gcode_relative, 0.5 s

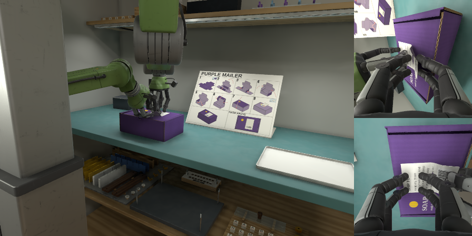R 524 86 100, 1 0 -100, -100 3 -1, 20, tips 18 -16 146, 18 20 147, -18 19 147, -18 -18 146. L 445 81 111, 77 5 -64, -64 7 -76, 8, tips 19 14 147, 18 -11 146, -18 -11 147, -18 18 147. Base. Camera -310 -454 320, 85 46 -25, 48 -88 3

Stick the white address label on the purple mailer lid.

T1 G91 G1 X0.0 Y0.4 Z0.3 A0.0 B0.0 C0.0 S26.1
T1 M100 (thumb) 0.1 -2.4 -0.1
T1 M100 (ring) 0.0 -2.7 1.3
T2 G91 G1 X-13.0 Y0.1 Z2.5 A0.0 B0.0 C0.0 S6.8
